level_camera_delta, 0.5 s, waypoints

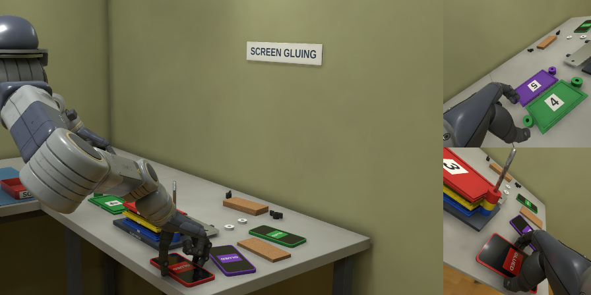R -76 485 1095, 0 100 1, 80 -1 60, 68, tips 14 4 124, 24 86 125, 6 87 125, -10 40 61, -21 39 55. L -365 416 1618, 10 98 -18, -88 0 -48, 64, tips 15 -7 125, 24 -86 126, 7 -86 126, -10 -40 66, -21 -39 60. Base. Camera 500, 0 20 98, 100 -2 0

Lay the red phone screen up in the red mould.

R500471501500500500485t501512500i499491500m500498500r500501496l500501497 L500500500500500500499i500500500m500500500r500500500l500500499 B500500500
